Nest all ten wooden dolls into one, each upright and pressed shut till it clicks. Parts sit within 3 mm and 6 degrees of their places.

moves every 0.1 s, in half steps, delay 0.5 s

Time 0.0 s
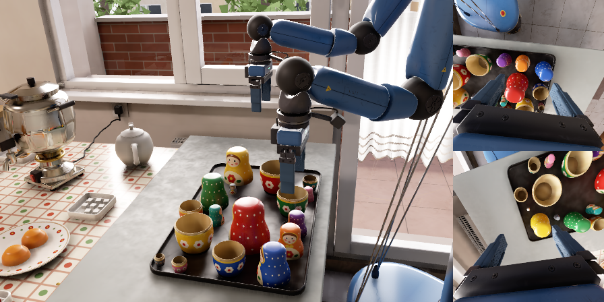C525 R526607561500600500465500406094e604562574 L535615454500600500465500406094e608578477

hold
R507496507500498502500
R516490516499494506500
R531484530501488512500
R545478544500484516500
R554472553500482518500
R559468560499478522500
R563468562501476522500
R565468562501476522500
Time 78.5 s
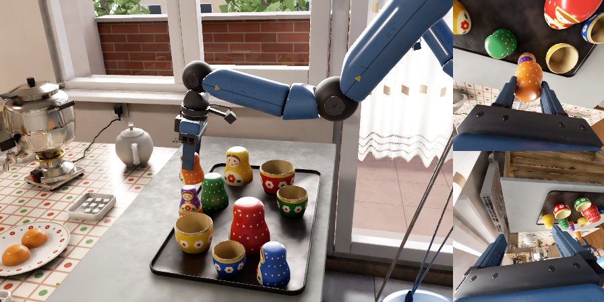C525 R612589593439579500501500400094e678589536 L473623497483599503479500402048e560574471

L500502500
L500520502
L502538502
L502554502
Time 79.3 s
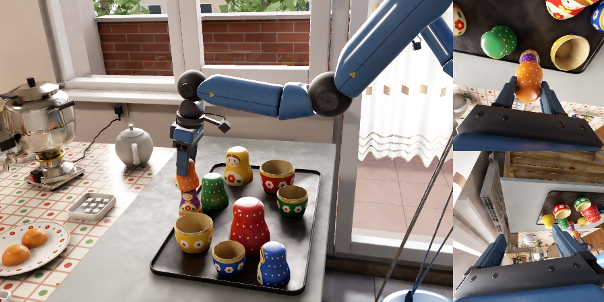C525 R612589593439579499501500400094e678589536 L471629499483598505474500403048e557572472

L502514500
L502508500
hold
hold
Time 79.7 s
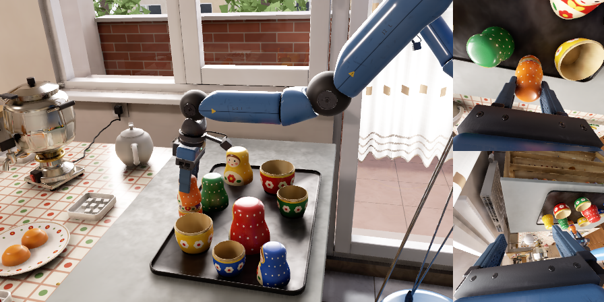C525 R612589593439579500501500400094e678589536 L471641499483598504474500403048e557571472

hold
L500506500
L500512500
L502516500
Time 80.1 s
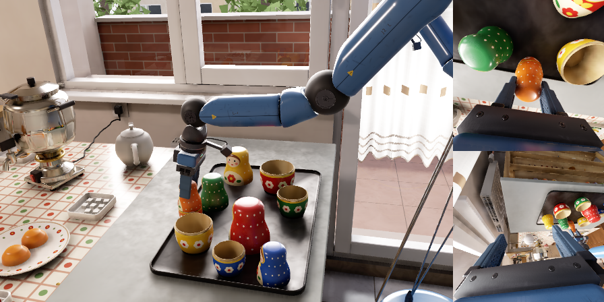C525 R612589593439579500501500400094e678589536 L471644499483598505474500403048e556571472

L502518500
hold
L502518498
hold
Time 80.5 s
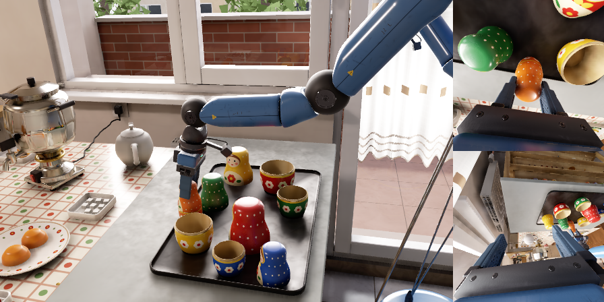C525 R612589593439579500501500400094e678589536 L471645499483598504474500403048e556571472

hold
hold
L502498500
L502480500
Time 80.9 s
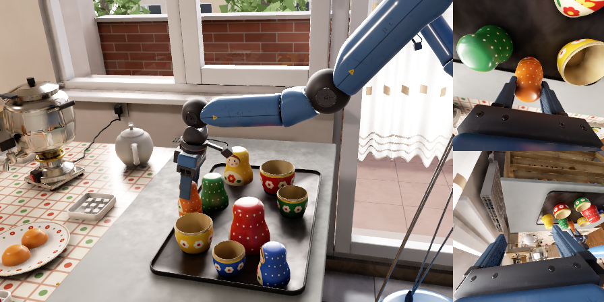C525 R613589593438579500501500400094e679589536 L471645499482598505474500403048e556571473

L498450500
L501428496
L513420477500494500500
L525424454500486500500
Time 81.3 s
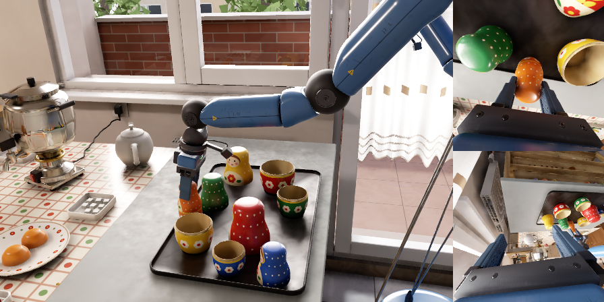C525 R613589593438579500501500400094e679589536 L471645499482598505474500403048e556571472

L535442433500480500500
L538458420500478500500
L541472416500476500500
L545478413500474500500
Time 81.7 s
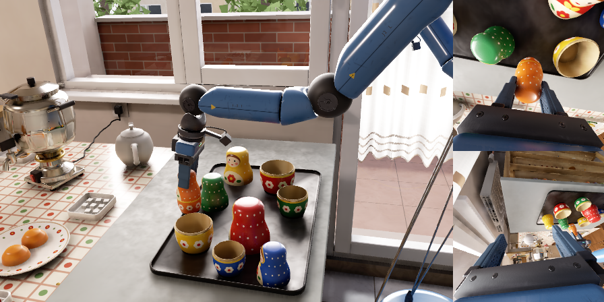C525 R612589593439579499501500400094e678589536 L471634498483598504474500403048e558572472

L544486411500474500500
L544492411500474500500
L547498412498474500500
L545506413498474500500
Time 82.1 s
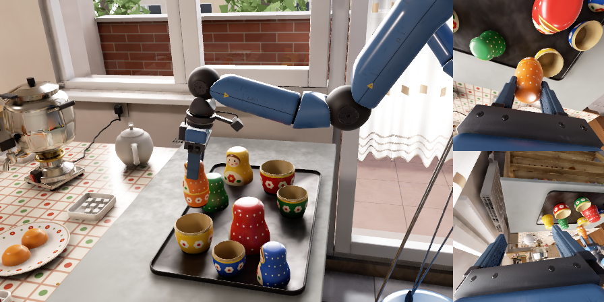C525 R612589593439579499501500400094e678589536 L479622483482598502489500401048e566578466

L539518422500478500500
L532528438500482500500
L522532461498488500500
L510530479
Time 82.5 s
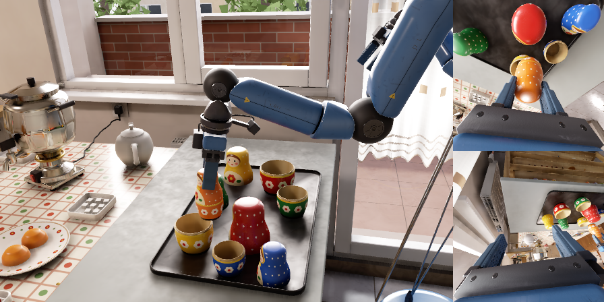C525 R612589593439579499501500400094e678589536 L489619463481598499509501400048e575583459

L505518493500498500500
hold
hold
hold
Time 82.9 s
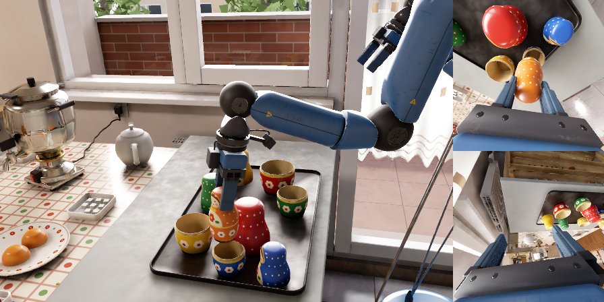C525 R612589593439579499501500400094e678589536 L497624448481598496524500403048e584586455

L500516500
L502532500
L502544502
L500548502
L500548500
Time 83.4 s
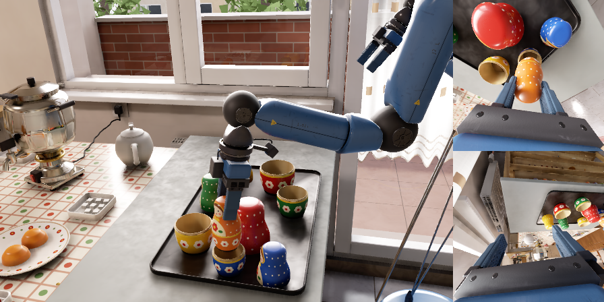C525 R612589593439579499501500400094e678589536 L497628446481598495526500403048e587587455

L500542498
L500532498
L498520498500500500510
hold
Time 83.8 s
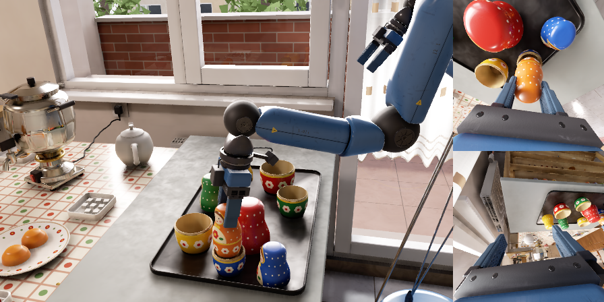C525 R612589593439579500501500400094e678589536 L498634446482598495526500403048e588587455

hold
L500500500
hold
hold
